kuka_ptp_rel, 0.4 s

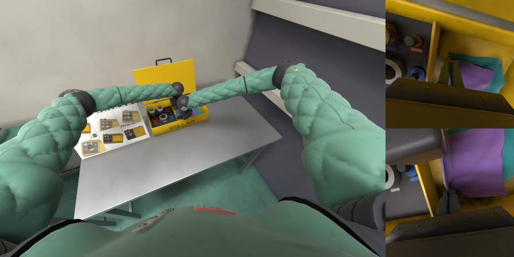R joints 84 24 -115 97 -116 56 -113, 777 5 45, 25 8 -97, 29 -96 0, 4. L joints 74 23 -98 79 -112 71 79, 885 38 50, 15 4 -99, 29 -96 0, 7. Torso joints 804. Base. Head -5 52. Camera 143 -7 755, 61 -6 -79, -9 -100 0

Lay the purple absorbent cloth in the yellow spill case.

R: PTP_REL {A1 0.08, A2 0.04, A3 0.02, A4 0.15, A5 0.01, A6 0.06, A7 0.09}
R: GRIP(19.7)
L: PTP_REL {A1 0.07, A2 0.05, A3 0.06, A4 0.05, A5 0.15, A6 0.10, A7 -0.10}
L: GRIP(19.9)
